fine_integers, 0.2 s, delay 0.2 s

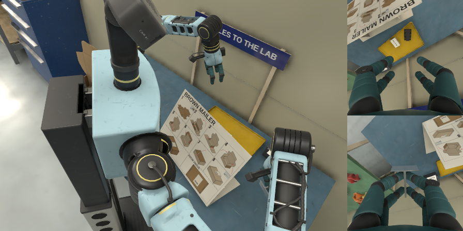R 420 -251 364, 27 1 -96, 0 100 1, 0, tips 19 -8 131, 19 7 131, -19 8 131, -19 -7 131. L 422 250 366, 27 -1 -96, 9 100 2, 46, tips 18 31 131, 19 -31 131, -19 -31 131, -19 31 131. Base. Camera 37 -463 956, 20 65 -73, 97 -23 6
41994,-25058,36447,40,28644,111,0,1871,-772,13066,1857,698,13116,-1857,799,13059,-1857,-698,13074,42188,25030,36574,1310,28603,77,4612,1817,3122,13099,1857,-3110,13144,-1857,-3108,13140,-1857,3058,13108,0,0,0

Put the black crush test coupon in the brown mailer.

42012,-25023,36490,24,28652,-7,25,1871,146,12658,1857,-964,12277,-1857,-691,12322,-1857,794,12336,42228,25070,36549,1311,28604,68,4617,1818,3088,13174,1857,-3141,13147,-1857,-3138,13142,-1857,3086,13110,-169,-228,-821
